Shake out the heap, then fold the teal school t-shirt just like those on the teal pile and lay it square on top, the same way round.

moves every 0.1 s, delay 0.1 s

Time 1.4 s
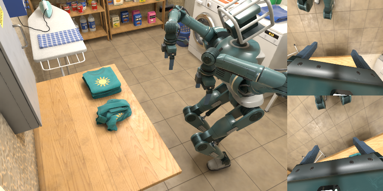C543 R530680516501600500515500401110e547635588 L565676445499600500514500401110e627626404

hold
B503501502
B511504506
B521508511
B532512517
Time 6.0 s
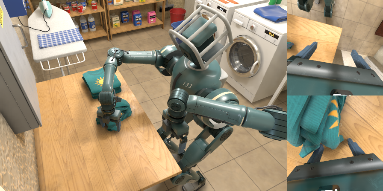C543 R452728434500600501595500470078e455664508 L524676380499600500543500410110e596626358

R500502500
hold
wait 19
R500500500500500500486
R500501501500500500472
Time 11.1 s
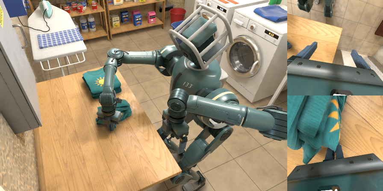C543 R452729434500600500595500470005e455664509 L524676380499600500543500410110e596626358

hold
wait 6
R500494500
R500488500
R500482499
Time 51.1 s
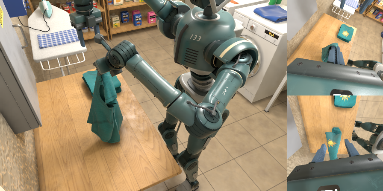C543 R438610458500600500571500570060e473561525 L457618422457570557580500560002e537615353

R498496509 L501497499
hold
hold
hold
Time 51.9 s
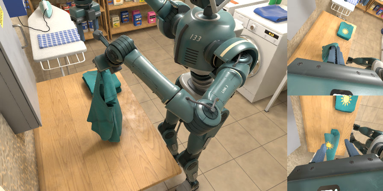C543 R438609461500600500568500574060e474562526 L457617421459571557581500559002e536614353

R494502533491470503500 L505484497493503496500
R495503531492470503500e501516541 L505485497492504496500
R497504527492469502500e502517536 L505485494492504496500
R498504525492469502500 L505485494493504495500
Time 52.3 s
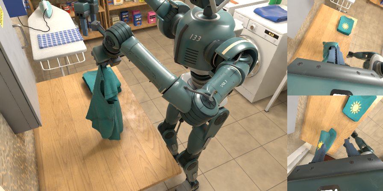C543 R436611475500599486524514596060e473569547 L460610419467580549584501554002e533605357

R498505524492470502500 L505485495493503495500
R499507522492470503500 L504485495492503496500
R501508518493470503500 L505485494492504496500
R502508515493470502500 L505485494492504495500
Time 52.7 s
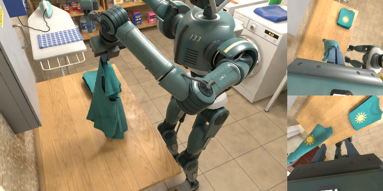C543 R435613484505597475480526595060e473578558 L462604417475588541587501550002e530597361

R504508511492469502500 L505485494492503495500
R505508507491470503500 L505485494492503496500
R506510503489476508500e506516519 L505484495493504496500e498479511
R505513499485483513500 L505484494493504496500e500476512
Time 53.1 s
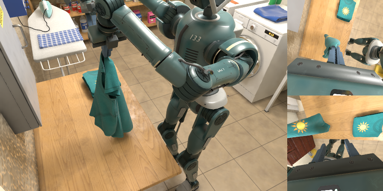C543 R437617487512593466443535574060e474586565 L464597414483593532589500545002e528589366

R506517498483486515500 L505484495492503496500e501474513
R506521497482486515500 L505485495493503496500e502476513
R507523496482486515500 L502491497495502497500e501485509
R507526495482487515500 L501497498e500495504
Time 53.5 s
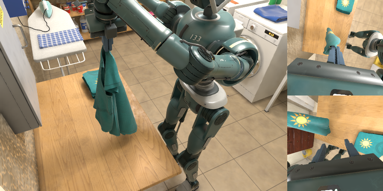C543 R440626486502583444421536550060e480598577 L466591412490597524591500541002e528580371

R507527495482487515500 Le501500500
R508527495482486515500
R508525495482486515500
R507523495482486515500
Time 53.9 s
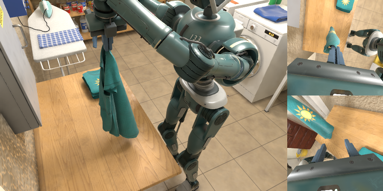C543 R444637484499564424407527524060e489610586 L466591412490597523591500541002e528580371

R507520496482486515500
R506515496482486516500
R505510497483486516500
R503505498484487515500
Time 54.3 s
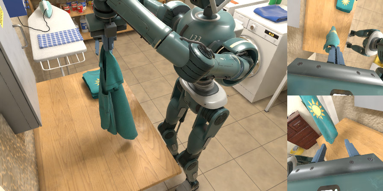C543 R446644482504543410400509500060e493614589 L466591412490597523591500542002e528580371

R502502499489492510500
R501500499
hold
hold
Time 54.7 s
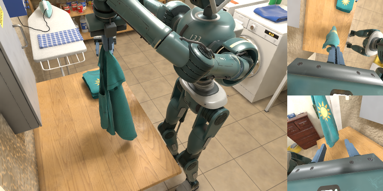C543 R447644482507534406400500493060e493615589 L466591412490597523591500542002e528580371

hold
R500500500
hold
hold
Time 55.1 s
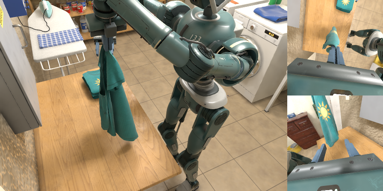C543 R447644482507534406400500493060e493615588 L466591412490597523591500542002e528580371

hold
hold
hold
hold
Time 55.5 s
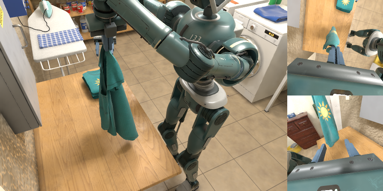C543 R447644482507534406400500493060e493615588 L466591412490597523591500542002e528580371

hold
hold
hold
hold
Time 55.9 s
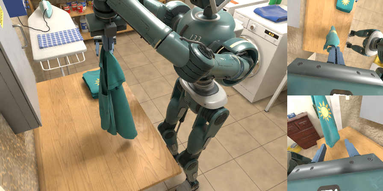C543 R447644482507534406400500493060e493615588 L466591412490597523591500542002e528580371

hold
hold
hold
hold
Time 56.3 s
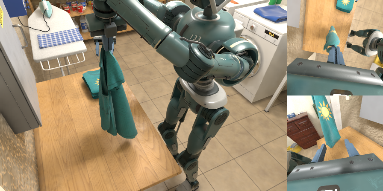C543 R447644482507534406400500493060e493615588 L466591412490597523591500542002e528580371

hold
hold
hold
hold
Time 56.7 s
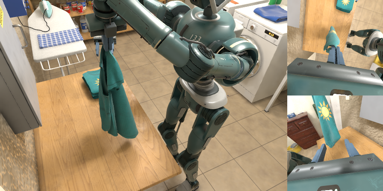C543 R447644482507534406400500493060e493615588 L466591412490597523591500542002e528580371

hold
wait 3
R499500499500497500500 L500500500500505502500e503497499
R498501498499496500500 L500500501500510504500e505495498
R497501498499495500500 L500499501500513505500
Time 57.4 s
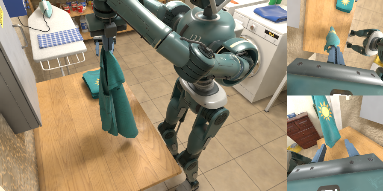C543 R446644481509534406400500490060e491614587 L466592412489597524593501537002e530579370

R498501498499495499497 L500499502499513505500
R498501497498495499500 L501500503498515505500
R498502497498496500500 L501500503497517506500
R498502498499496500500 L501500503497518506500
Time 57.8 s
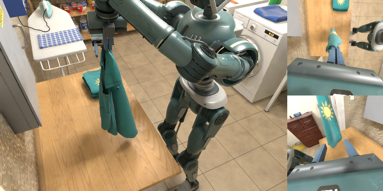C543 R445645480516532406401500483057e487613585 L466592413487596524598509517002e530579370

R499501498499495500500 L502499504497519506500
R499501497499495500500 L503499505497519506500
R498501497499495500497 L503499506497519507500
R499501497499495499500 L503499506498518507500
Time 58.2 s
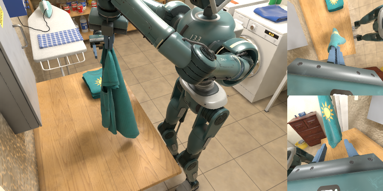C543 R445646479522530407403500477056e483612582 L467591415485596523598518489002e530580369

R499502497499496500500 L503500507498518506500
R499502496499496500500e491496492 L503499507497519506500
R499501497499495500500e490494491 L504499508497519507500
R499501497499495499500 L504499508497518507500
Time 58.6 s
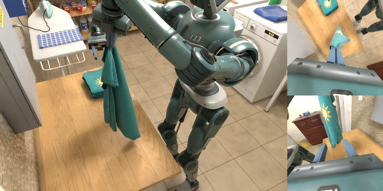C543 R444646478529529409405500470054e480610579 L468591418482595524589526462002e529582368

R499502497499495499497 L504499507497518507500
R499502497499496500500 L504499508497519506500
R500501496499496500500 L504499508497519506500
R499501497499495500500 L504499507497518506500e501500499
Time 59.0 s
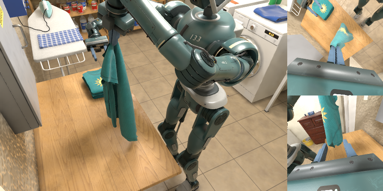C543 R444647477535527410407500464051e476610576 L470591421480595525572532438002e529583368

R500502497499495500500 L503499507497518507500
R500502496499496500500 L503499506496518507500
R500502496499496499500 L503500506495518507500
R499502496499496499500 L503499507495518507500
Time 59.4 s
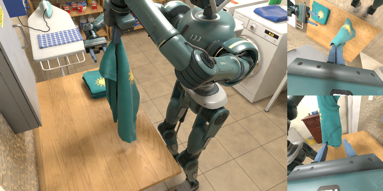C543 R444648475541526413410500457051e473609572 L471591424477594525549533420002e529583368

R500502496499496500500 L503499507495518507500
R500502496500497500500 L504499507495517507500
R500502495500497500500 L504499507495517507500
R501502495499496500500 L504499507495518507500
